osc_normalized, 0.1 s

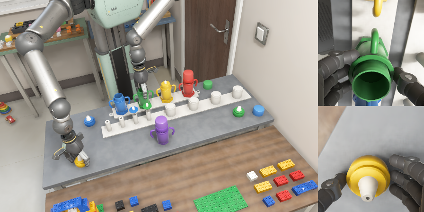R 515 -556 21, 0 0 -100, -94 -34 0, 58, tips 0 -42 145, 23 33 146, 0 33 147, -23 33 146. L 405 -113 102, 1 0 -100, 94 -35 1, 53, tips 0 37 144, 23 -24 145, 0 -34 146, -23 -27 145. Base. Camera 1294 -616 933, -61 41 -68, 61 79 -7

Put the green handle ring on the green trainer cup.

[0.000, 0.000, 0.000, 0.000, 0.000, 0.000, 0.22, 0.000, -0.013, 0.000, 0.000, 0.000, 0.000, 0.000, 0.018, -0.002, 0.000, 0.000, 0.000, 0.001, -0.002, -0.002, 0.000, 0.000, 0.000, 0.40, 0.000, 0.000, 0.000, 0.000, 0.000, 0.000, 0.000, 0.000, 0.000, 0.000, 0.000, 0.000, 0.000, 0.000, 0.000]
